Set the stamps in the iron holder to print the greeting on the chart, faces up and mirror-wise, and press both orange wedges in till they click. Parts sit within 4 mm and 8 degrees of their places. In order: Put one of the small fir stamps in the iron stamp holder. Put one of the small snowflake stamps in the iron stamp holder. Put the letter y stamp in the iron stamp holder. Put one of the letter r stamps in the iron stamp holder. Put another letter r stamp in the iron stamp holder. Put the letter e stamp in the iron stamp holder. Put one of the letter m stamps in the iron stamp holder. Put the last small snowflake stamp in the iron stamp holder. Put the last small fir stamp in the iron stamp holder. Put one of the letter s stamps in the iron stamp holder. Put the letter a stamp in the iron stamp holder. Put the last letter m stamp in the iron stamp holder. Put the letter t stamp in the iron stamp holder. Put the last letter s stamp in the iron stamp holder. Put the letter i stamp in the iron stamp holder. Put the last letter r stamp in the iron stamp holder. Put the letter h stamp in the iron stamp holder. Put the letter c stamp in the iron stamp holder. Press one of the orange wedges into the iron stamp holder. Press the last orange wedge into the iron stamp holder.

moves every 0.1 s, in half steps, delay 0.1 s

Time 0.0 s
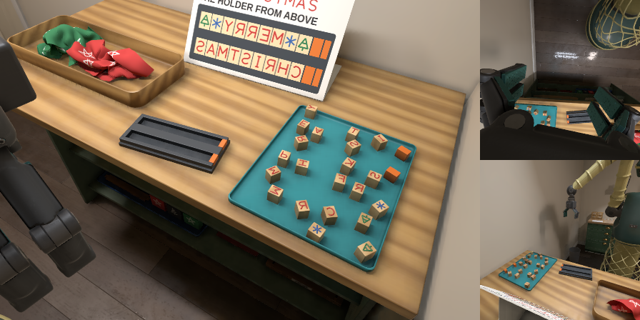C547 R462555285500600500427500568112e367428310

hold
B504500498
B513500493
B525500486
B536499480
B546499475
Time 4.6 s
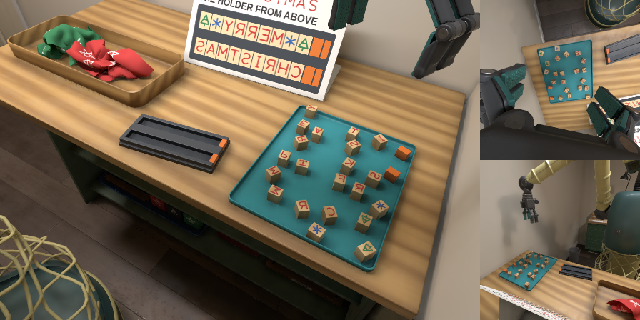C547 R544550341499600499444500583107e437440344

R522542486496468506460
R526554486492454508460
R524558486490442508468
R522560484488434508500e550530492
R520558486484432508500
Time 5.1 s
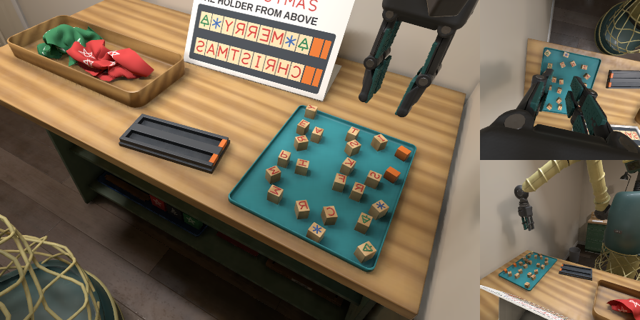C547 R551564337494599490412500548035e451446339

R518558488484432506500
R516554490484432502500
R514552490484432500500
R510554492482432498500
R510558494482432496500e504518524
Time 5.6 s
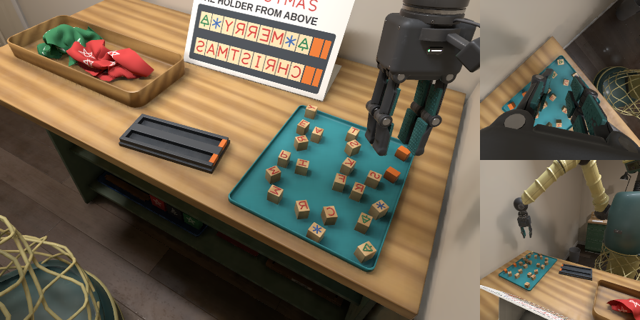C547 R556580334504596472401500484035e458452341

R510558494484432494500e502516524
R508560494486432492500e502514522
R508564496486432490500e502516522
R508566498488436488500e504522524
R504564500490444488500
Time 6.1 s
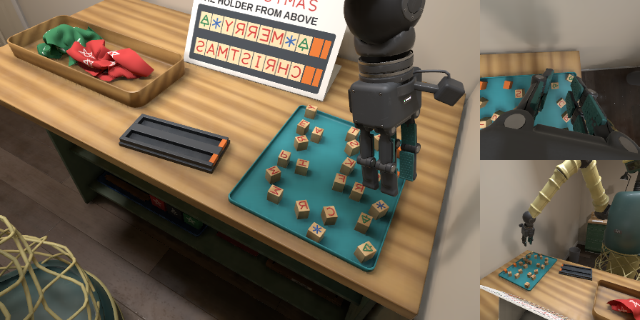C547 R559598332530590470430500428035e459458346

R502558500494456490500
R500544498498474494500
R498532498500490496500
R500520500500496498500
R498512500
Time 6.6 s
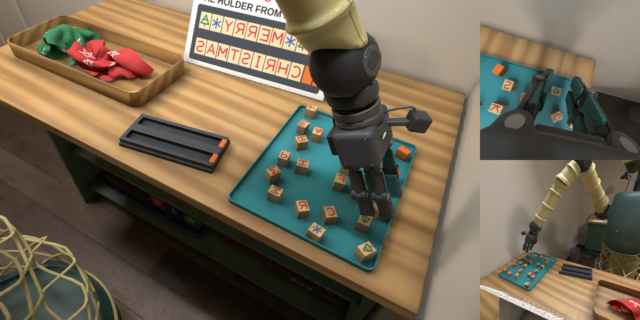C547 R559609332541588475449500414035e462464351

hold
R500500500
hold
hold
R498510500
R496522498
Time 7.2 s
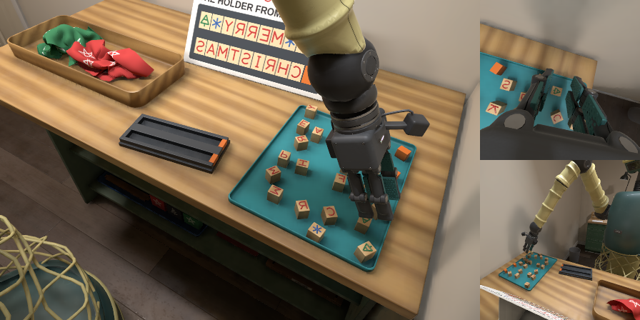C547 R559611332541588476449500414035e463465352

R498530500
R500534500
R498530500
R500522500
R500514500
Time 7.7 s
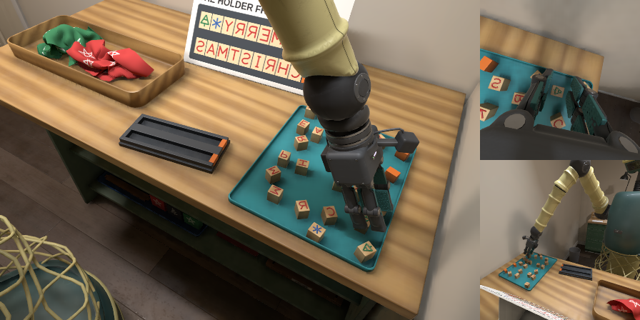C547 R559619332541588475449500414035e465471355

R498508500500502500483
hold
R500500500
R500500500
hold
R500500500500500500494
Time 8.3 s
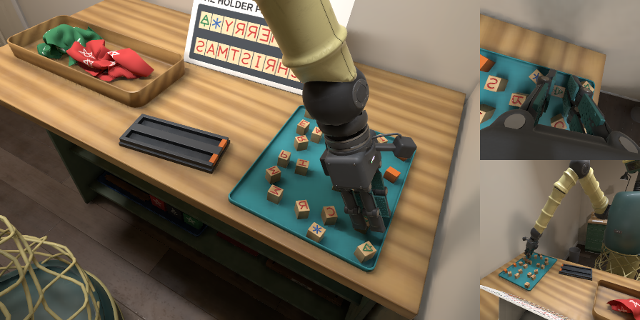C547 R559620332541588475448500415023e466472355

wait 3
Re506496490
Re510492480
Re510490476
Re510492478
Re512490474
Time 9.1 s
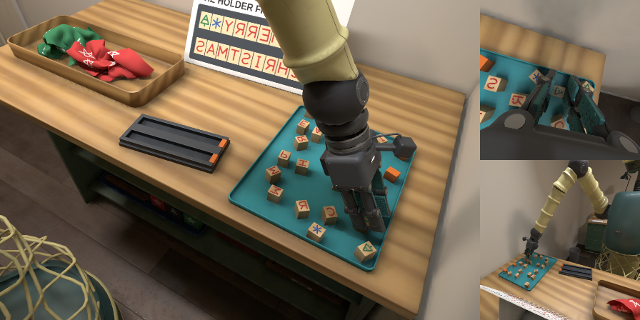C547 R559620332541588475448500415023e468470351

R498500502e514490472
Re514490470
Re516492468
Re516492464
Re518492458
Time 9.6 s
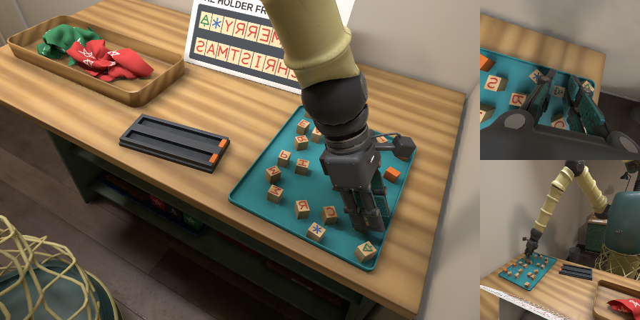C547 R559620332541588475448500415023e472467342

Re522492452
Re524492446
Re527494442
R500488502e516488448
R500472502e500478460
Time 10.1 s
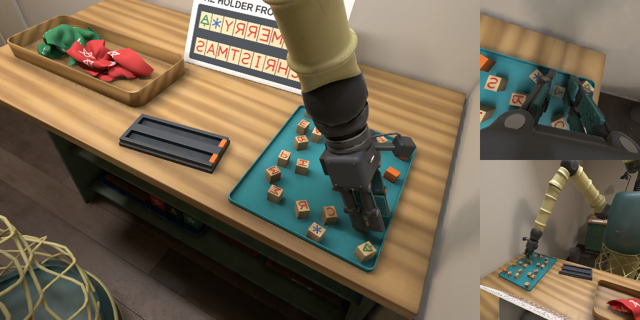C547 R559620332541588475448500415023e477465329

R492454504500504500500e488468468
R480444510500512500500e480462472
R456448528500528500500e468466498
R426464545500546500500e460474530
R405478557498562500500e462486550
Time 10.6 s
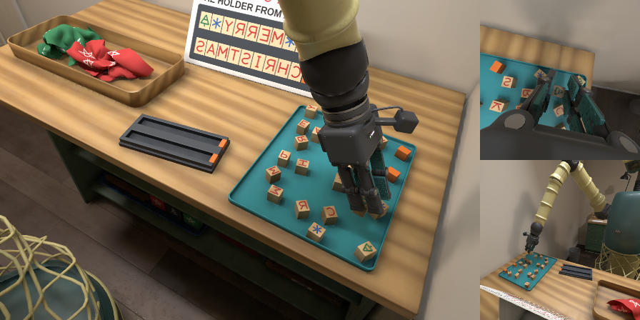C547 R552608336537588470435501424023e470456327

R399486561498570502500
R401494557498574502500
R408500553500576502500
R412502553500576502500
R416500551500576502500
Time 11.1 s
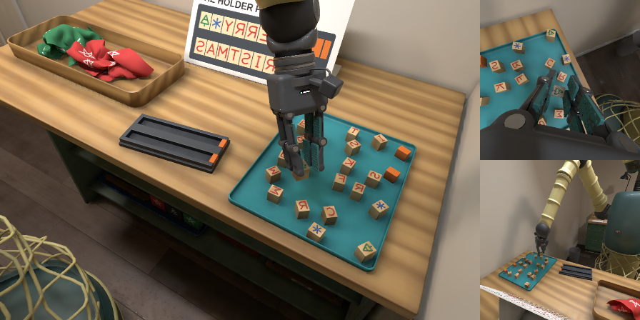C547 R526605351510588453402501481023e463456340

R418500549500576502500
R418502549500576502500
R420502549500576502500
R420502549500574502500
R420502549502574502500
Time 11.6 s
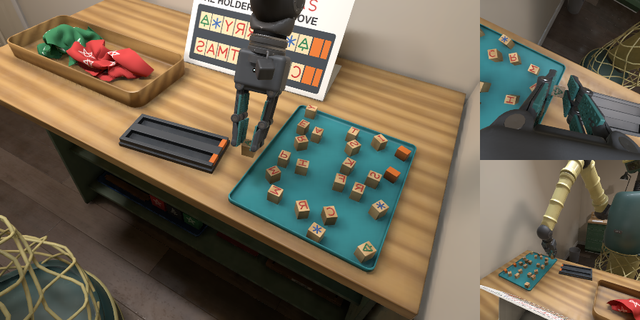C547 R503605365477588458413501549023e460457346

R420502549502576500500
R420500551500576500500
R416500553500576502500
R411500557502576502500
R409500559502576500500
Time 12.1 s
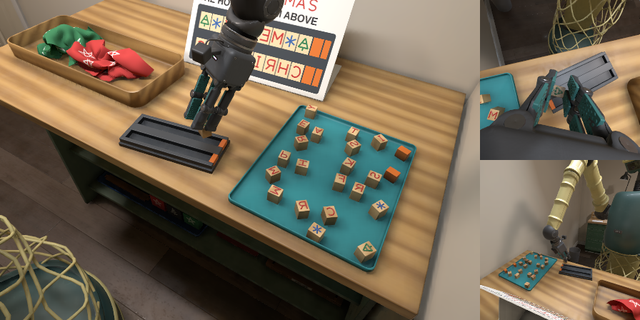C547 R480605379455588483466501594023e455453346

R403500561502574500500
R397502565502572500500
R407506559502560500500
R424508547500544500500
R450514532500526502500
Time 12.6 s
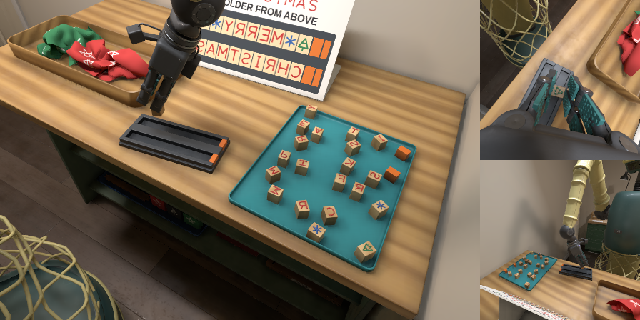C547 R455606396454588513527500596023e447448346

R476520516502512502500
R492520506
R498514502500502500500
R498506502
hold
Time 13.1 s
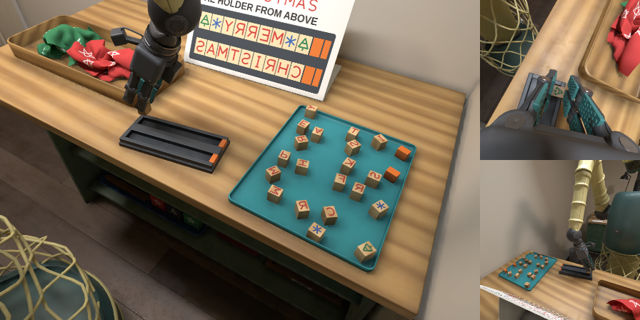C547 R450610399455588517536500593023e449450347

hold
R502500498
hold
hold
R496506498
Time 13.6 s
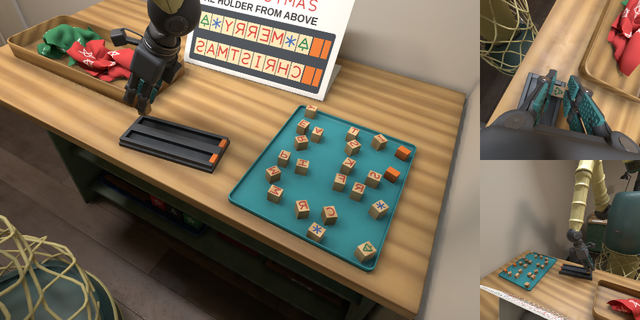C547 R450610399455588517536500593023e450450347

R496512496
R498514496
R498516498
R498520500
R500522500
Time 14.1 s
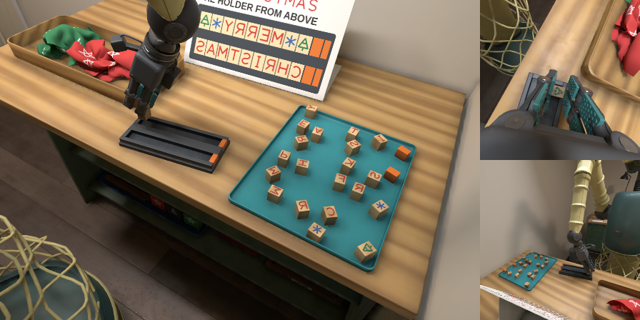C547 R449614398455588517535500594023e453453348

R500520500
R498516502
R496510502
R494508502
hold
